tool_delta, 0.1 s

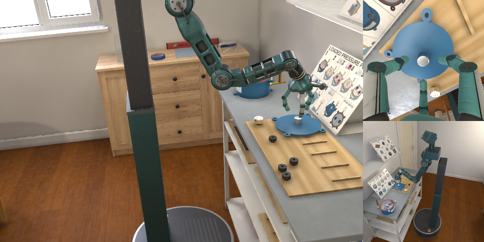R 448 691 1419, 0 100 0, -90 0 -44, 73, tips 0 -44 152, 39 22 152, -39 23 153. Base. Camera 782, -3 45 89, 100 8 0

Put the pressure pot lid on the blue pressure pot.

R499498517500500500488t500508500i493496500m507496500
